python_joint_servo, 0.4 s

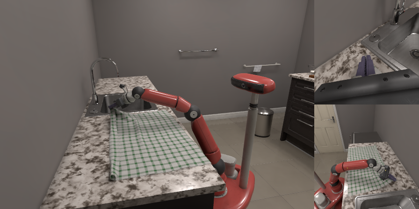R joints 86 20 33 57 -32 47 25, 309 -624 989, 23 -85 -47, -97 -24 -4, 2. Torso joints 182. Camera 1134 317 1415, -77 -54 -33, -57 82 -3
arm.servo_j([1.500, 0.344, 0.571, 0.992, -0.550, 0.819, 0.438])
arm.gripper.move(0.002)
torso.move(0.182)

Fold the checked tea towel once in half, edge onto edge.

arm.servo_j([1.514, 0.237, 0.537, 1.007, -0.502, 1.082, 0.450])
arm.gripper.move(0.000)
